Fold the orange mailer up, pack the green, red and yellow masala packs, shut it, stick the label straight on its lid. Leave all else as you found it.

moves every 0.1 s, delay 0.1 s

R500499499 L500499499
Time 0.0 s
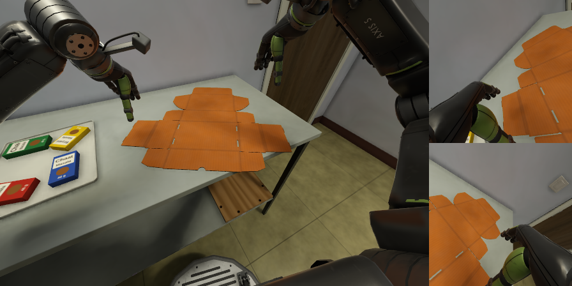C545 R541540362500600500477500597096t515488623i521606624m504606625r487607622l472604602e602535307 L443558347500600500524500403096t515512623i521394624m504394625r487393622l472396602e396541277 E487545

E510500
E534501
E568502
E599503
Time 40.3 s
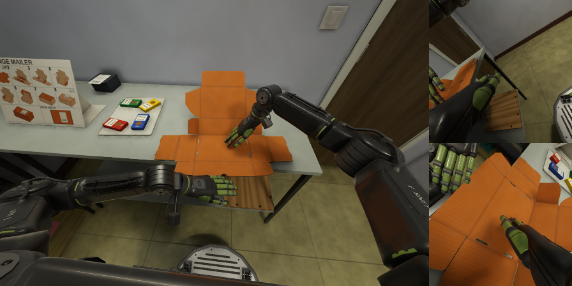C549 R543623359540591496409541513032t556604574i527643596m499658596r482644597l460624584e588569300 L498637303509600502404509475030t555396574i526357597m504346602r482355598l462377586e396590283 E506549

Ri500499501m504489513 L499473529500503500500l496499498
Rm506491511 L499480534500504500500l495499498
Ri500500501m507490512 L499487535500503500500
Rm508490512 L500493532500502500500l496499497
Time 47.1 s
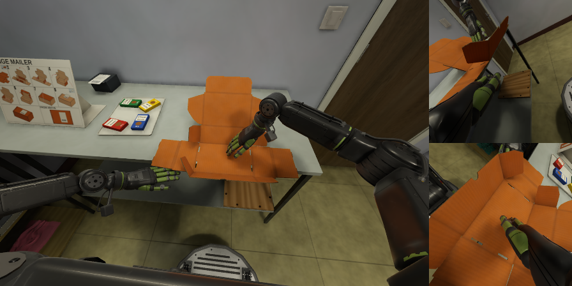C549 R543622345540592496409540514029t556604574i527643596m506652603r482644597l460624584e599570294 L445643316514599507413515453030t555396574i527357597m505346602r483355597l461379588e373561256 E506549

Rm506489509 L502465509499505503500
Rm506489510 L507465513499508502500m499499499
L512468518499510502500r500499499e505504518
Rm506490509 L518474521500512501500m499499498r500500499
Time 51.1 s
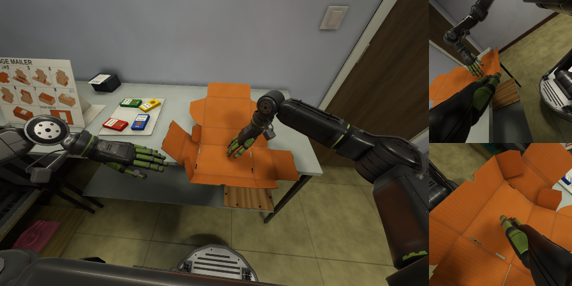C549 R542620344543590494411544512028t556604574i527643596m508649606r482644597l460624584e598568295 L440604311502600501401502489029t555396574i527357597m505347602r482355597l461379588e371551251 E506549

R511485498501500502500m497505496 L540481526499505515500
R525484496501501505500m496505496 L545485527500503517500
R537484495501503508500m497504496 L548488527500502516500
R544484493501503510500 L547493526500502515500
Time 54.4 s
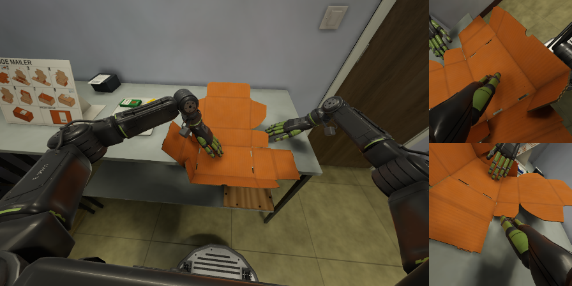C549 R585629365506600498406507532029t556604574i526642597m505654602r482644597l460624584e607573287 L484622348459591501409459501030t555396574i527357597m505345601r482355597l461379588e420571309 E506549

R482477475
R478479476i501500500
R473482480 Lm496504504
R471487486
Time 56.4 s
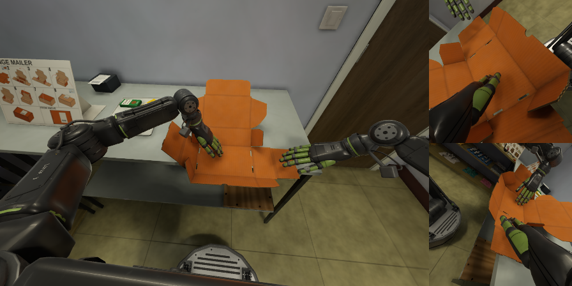C549 R590619316503600500403503526030t556604574i527643597m504653602r482644597l460624584e636562240 L484622348459591501409459500029t555396574i527357597m504347602r482355597l461380589e420571310 E506549

R494511451500499502500 Lm498505505
R494510459500500502500 Lm499505505
R495507471 Ll500498497
R497504484499500501500
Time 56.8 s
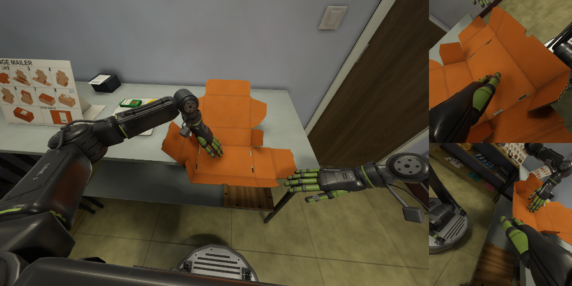C549 R589624298501600501403501525030t556604574i527643597m504653602r482644597l460624584e637555228 L484622348458591501409458500030t555396574i527357597m504347602r482355597l460379588e420572310 E506549

R498501494 L498505499499500505500
Lm499505506
Lm499505506
hold
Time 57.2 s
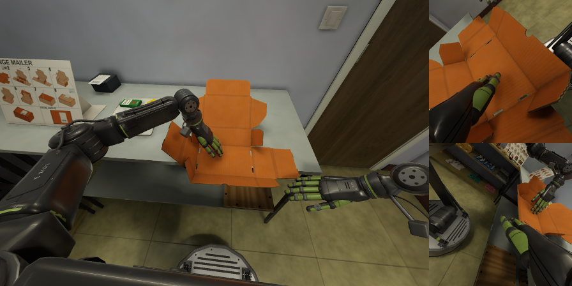C549 R588625294500600500403500525030t556604574i527643597m504653602r482644597l460624584e637552225 L484622348458591501409458501029t555396574i527357597m504347602r482355597l461380588e420571310 E506549

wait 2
R498499501
hold
Lm499504505
hold
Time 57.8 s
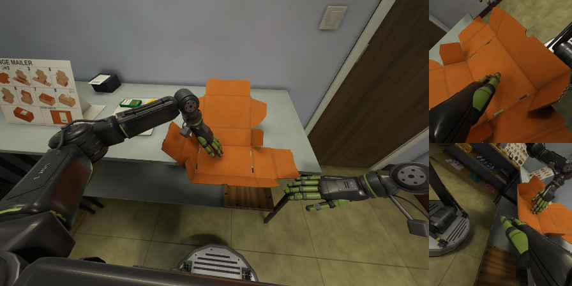C549 R588625294500600500403500525030t556604574i527643597m504653602r482644597l460624584e637553226 L484622348458591501409458501029t555396574i527357597m504347602r482355597l461380588e420571310 E506549

Lm499504504
R498500500 L497506498m499504504
R493504500
R486508500500501499500
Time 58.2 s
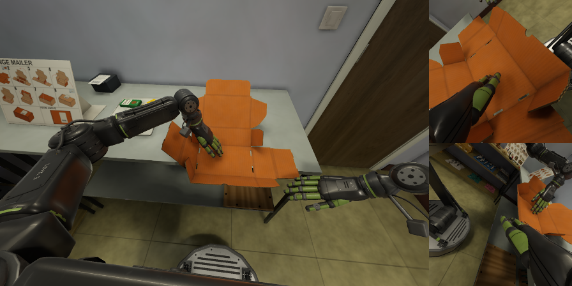C549 R587626294500600500403500525030t556604574i527643597m504653602r482644597l460624584e637553226 L484622348458591501409458500030t555396574i527357597m504347602r482355597l461379588e420571310 E506549

R477510502500501498500
R473510504499501498500
R477501509499501498500
R485490515r501499501 Lm499505505
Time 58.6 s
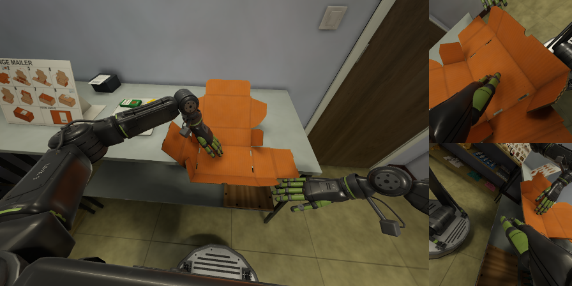C549 R577629296503600499404503527030t556604574i527643597m504653602r482644598l460624584e637560232 L484622348458591501409458500030t555396574i527357597m504346602r482355597l461379588e420571310 E506549

R491482523e498507519
R492479527r500499501
R487479528r500500501
R482483526500501500500r499501500
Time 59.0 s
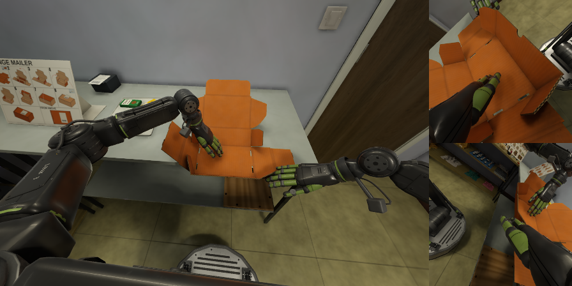C549 R573621307503600499404503527030t556604574i527643597m504653602r484641600l460624584e635564242 L484622348458591501409458500029t555396574i527357597m504347602r482355597l461379588e420571310 E506549

R478489521
R475494515m499501500r499503497 Lm500505505
R476497509r500502498
R480500505i499501499m499503497 Lm501505505
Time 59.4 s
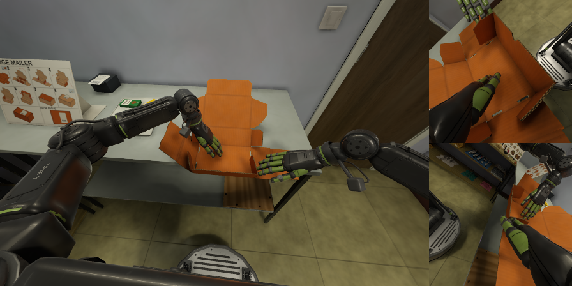C549 R565618314503600499404504527027t556604574i528641599m504650605r482644598l460624584e633568250 L484622348458591501409458500029t555396574i527357597m503348603r482355597l461379588e420571310 E506549

R489501502i498503497m500503496 Lm502505505
R500501498i499504496m500503496
R516501494m500503496 Lm502504505l500501501
R528502489501501500500i500501500m500503497 Lm502504505
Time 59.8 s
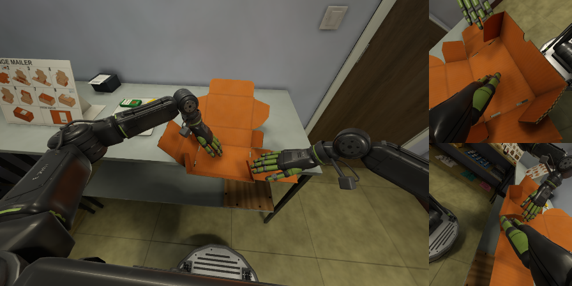C549 R564619313503600499404504527030t556604574i526644596m504654601r483645597l460624584e633568251 L484622348459591501409459500029t555396574i527357597m503348603r482355597l461379588e420571310 E506549

R534506480501504502500i500499501 Lm503504505l499498497
R533512472501508504500m500500501 Lm503502503
R527519465502512506500m500498502 Lm503502502l499496495
R518522462503515507500 Lm504501502
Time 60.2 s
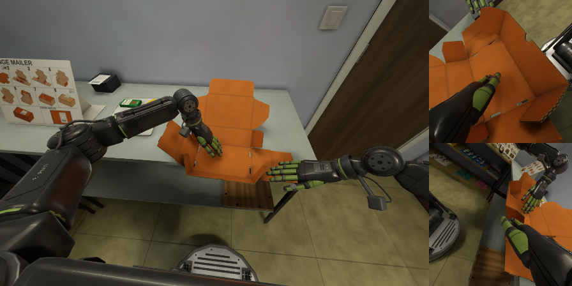C549 R578624303497600501408497538030t556604574i526643597m504655601r483645597l460624584e637558232 L484622348459591501409459499029t555396574i527357597m503348604r482355597l460380589e419571310 E506549

R511518469503513506500
R506512480502509504500m501500500 Lm504501501
R502506491501504502500 Lm504500500
R500501498500501501500 Lm505502502
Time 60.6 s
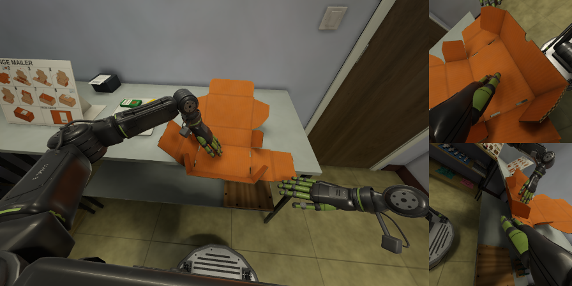C549 R581630293492600506415490551030t556604574i526643597m504654601r483645597l460624584e637550223 L484622349458591501409458499029t555396574i527357597m503348604r482355597l460380588e420571310 E506549

Lm505500500
hold
R499501500 Lm505500499
R496507498500502500500 Lm505500499
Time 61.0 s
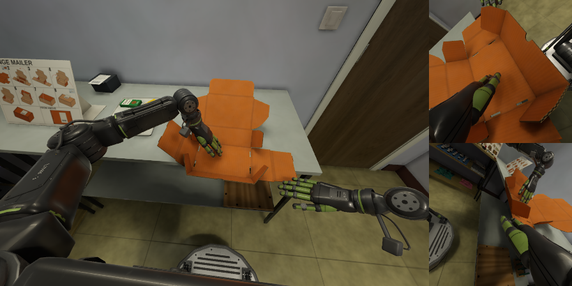C549 R581630293491599506415490551030t556604574i526643597m505654602r483645597l460624584e637549222 L484622349459591501409459499029t555396574i527357597m504348604r482355597l460379588e420571310 E506549

R492516495501505501500 Lm505500499
R486527494501509502500 Lm505500498
R483535494501511503500 Lm505499497
R484530502502509503500 Lm505499497
